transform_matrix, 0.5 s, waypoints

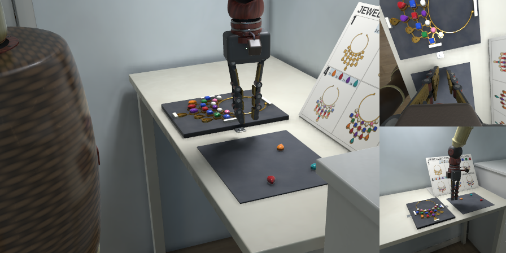R 595 177 847, 0 1 -100, 95 -32 0, 22. Camera 57 -674 1246, 39 83 -39, 89 -44 -6
matrix: 0.318 0.948 0.005 0.595 0.948 -0.318 0.007 0.177 0.008 0.002 -1.000 0.847; gripper: 0.022

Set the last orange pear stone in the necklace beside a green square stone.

matrix: 0.833 0.553 0.002 0.612 0.553 -0.833 0.001 0.082 0.002 0.001 -1.000 0.832
